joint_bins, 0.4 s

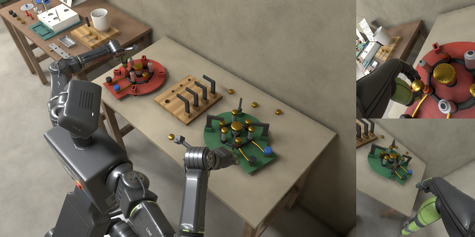R joints 63 107 -22 133 -76 83 -145, 298 -359 1154, 1 1 -100, 100 -1 1, 96, tips 15 -12 123, 21 106 124, 4 106 125, -13 107 122, -28 104 102. L joints 84 67 -87 76 54 -71 69, 549 557 944, 1 0 -100, -60 -80 -1, 22, tips 15 -28 124, 24 -65 125, 6 -65 125, -10 -43 56, -22 -42 51. Torso joints 407. Base. Camera -150 -711 2082, 42 50 -76, 72 -69 -6

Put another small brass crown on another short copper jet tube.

128 128 128 128 128 128 128 255 128 128 128 128 128 128 128 128 128 128 128 128 128 128 128 125 129 127 128 127 131 129 19 128 128 128 128 128 128 128 128 128 128 128 128 128 128 128 128 128 128 128
